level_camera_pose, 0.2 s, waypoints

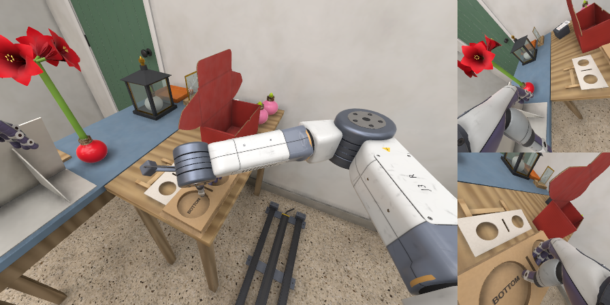R -69 421 335, 3 100 -1, 3 1 100, 27, tips 24 34 126, 21 82 126, 4 70 127, -13 81 122, -27 83 109. L -434 236 251, 0 100 0, 6 0 -100, 96, tips 15 12 123, 21 -106 124, 4 -106 125, -13 -107 122, -28 -104 102. Base. Head -4 40. Camera 1298, 0 64 77, 100 0 0
R483605334503600499503501600027t500500500i500500500m500500500r500500500l500500500 L391559313500600500506500400096t500500500i500500500m500500500r500500500l500500500 B500500500 E500500

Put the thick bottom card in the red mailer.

R489596334502600502501498600012t500510497i500496500m500495499 L392559313 E500499
